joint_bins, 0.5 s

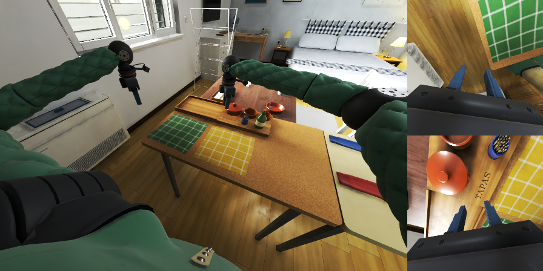R joints 91 0 -90 73 -89 89 -53, 802 267 113, 0 1 -100, -81 -59 -1, 42. L joints -47 82 61 118 91 -104 -10, 522 644 177, 0 0 -100, -52 -85 0, 43. Torso joints 565. Base. Camera 133 48 528, 63 35 -69, 48 -88 0

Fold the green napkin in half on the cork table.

127 125 124 156 127 125 201 96 134 138 101 131 125 150 72 99 129 128 128 128
